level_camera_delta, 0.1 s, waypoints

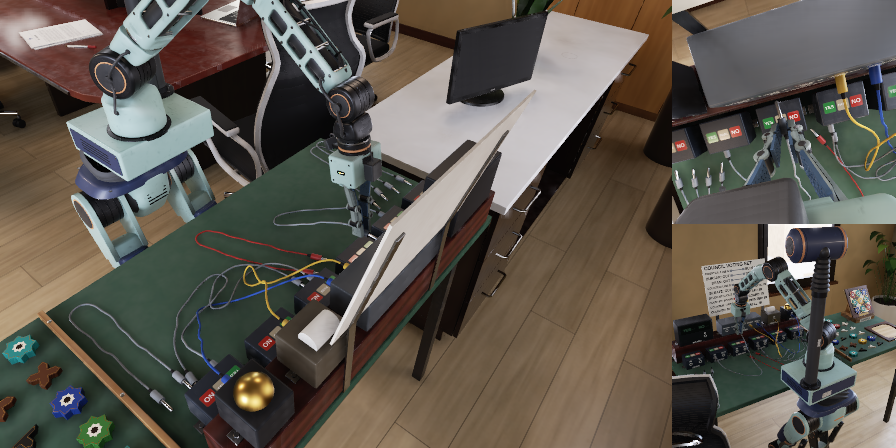R 77 685 756, 13 98 -11, -62 -1 -79, 12. Base. Camera 833, 2 67 74, 100 -3 0

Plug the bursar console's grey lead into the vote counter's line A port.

R510500495500500500488 B500500500
